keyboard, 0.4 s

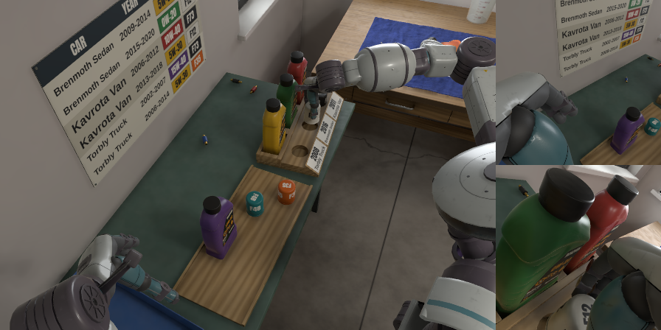R 190 1007 1158, 0 100 -1, -7 1 100, 48, tips 22 22 153, 30 90 154, 6 90 154. L -207 665 346, 43 86 28, 66 -8 -75, 119, tips 21 14 152, 30 -130 154, 6 -130 154. Camera 1132, -3 75 66, 100 4 0

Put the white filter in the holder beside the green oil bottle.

R> a2 f16 w5 e2 x15
